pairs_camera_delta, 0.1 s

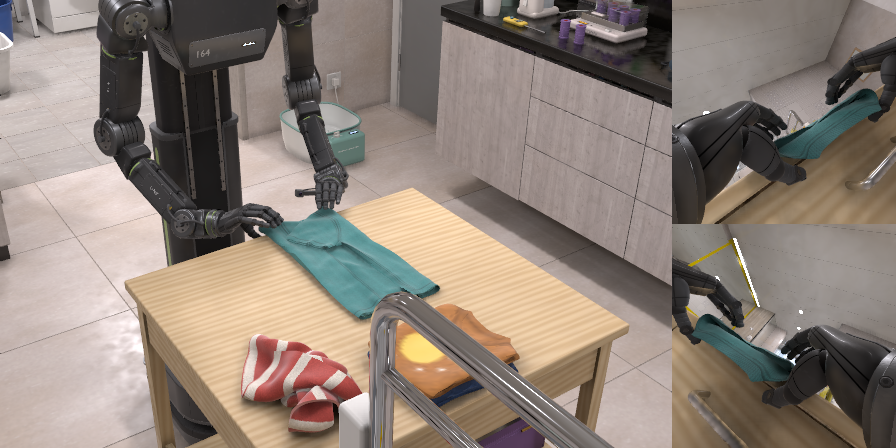R -140 16 1883, 85 52 -9, 37 -71 -59, 57, tips 13 5 105, 17 75 105, 4 75 105, -11 73 102, -23 75 92. L -32 -22 1944, -3 81 -58, 2 58 81, 58, tips 12 -4 105, 17 -75 106, 3 -75 105, -10 -73 102, -23 -75 92. Base. Camera 1776, -1 -87 -50

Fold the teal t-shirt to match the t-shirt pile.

R: position x=-1 y=-7 z=-3 rotation rx=+0.0 ry=+0.0 rz=-0.1 grip=-6 thumb thumb_x=+0 thumb_y=+4 thumb_z=+0 index index_x=+0 index_y=-4 index_z=+0 middle middle_x=+0 middle_y=-5 middle_z=+0 ring ring_x=+0 ring_y=-5 ring_z=+0 little little_x=+0 little_y=-4 little_z=+0 | L: position x=-1 y=-6 z=-2 grip=-6 thumb thumb_x=+0 thumb_y=-4 thumb_z=+0 index index_x=+0 index_y=+3 index_z=+0 middle middle_x=+0 middle_y=+5 middle_z=+0 ring ring_x=+0 ring_y=+4 ring_z=+0 little little_x=+0 little_y=+4 little_z=+0 | base forward=+0 left=+0 turn_left=+0.0
